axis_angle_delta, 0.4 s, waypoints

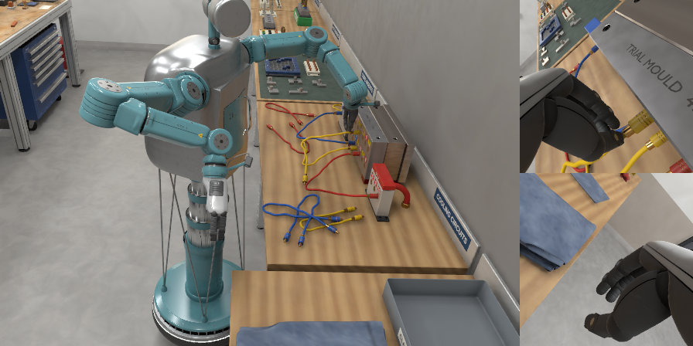R 275 -504 238, -1 0 -100, 34 -94 0, 27, tips 15 26 124, 21 68 125, 4 68 125. L 479 376 169, 8 0 -100, 35 -94 3, 4, tips 16 -37 123, 21 -56 125, 5 -57 126. Base. Camera 618 -1339 987, -24 81 -54, 95 32 6

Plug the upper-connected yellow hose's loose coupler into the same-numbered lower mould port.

right position: -0.2 -0.1 0.0; rotation: 0.11 -0.99 -0.04 0.1; gripper: 2.8; thumb: 0.0 -0.1 -0.1; index: 0.0 0.1 0.0; middle: 0.0 0.0 0.0
left position: -4.8 -1.7 3.1; rotation: 1.00 0.10 -0.02 1.6; gripper: 3.0; thumb: -0.1 1.3 0.1; index: 0.0 -1.4 0.1; middle: -0.1 -1.2 0.0
base: 0.0 0.0 0.0
